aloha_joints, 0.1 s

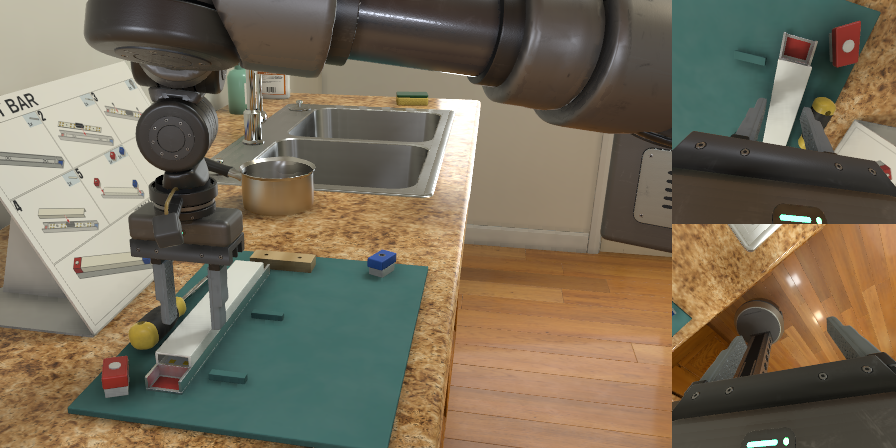R joints -20 137 38 119 -73 41 149, 409 -376 313, 0 0 -100, 0 -100 0, 110. L joints 106 47 -118 104 -71 7 77, 508 362 56, 0 0 -100, 93 36 0, 47. Torso joints 777. Camera -13 859 427, 52 -78 -35, -83 -55 0
[1.845, 0.817, -2.057, 1.811, -1.247, 0.115, 1.337, 0.43, -0.353, 2.388, 0.661, 2.073, -1.269, 0.718, 2.608, 1.00, 0.777]

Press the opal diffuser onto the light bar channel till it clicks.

[1.823, 0.816, -2.060, 1.804, -1.233, 0.099, 1.334, 0.43, -0.353, 2.388, 0.661, 2.074, -1.269, 0.718, 2.608, 1.00, 0.777]
